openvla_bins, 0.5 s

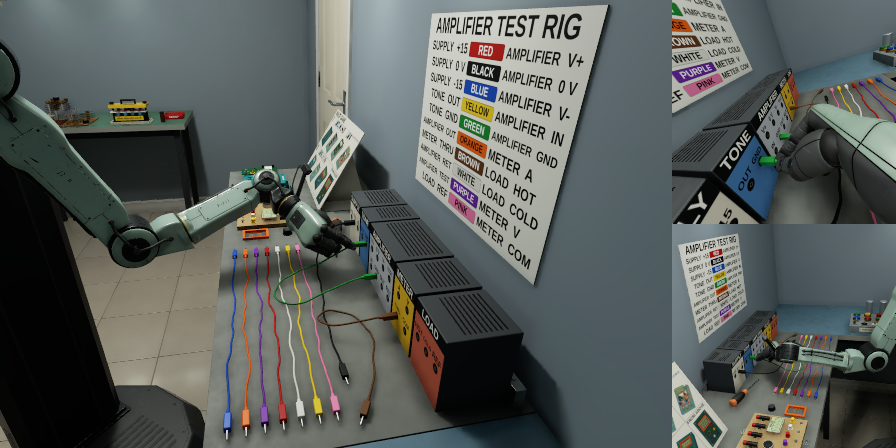R 32 51 1026, 81 48 34, 12 44 -89, 0, tips 17 51 148, 22 63 151, 8 54 76, -14 51 68. Base. Camera 576, 1 -90 -44

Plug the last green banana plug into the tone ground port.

119 126 125 128 125 128 27 127 98 136 123 159 136 128 127 136 128 127 135 128 128 128
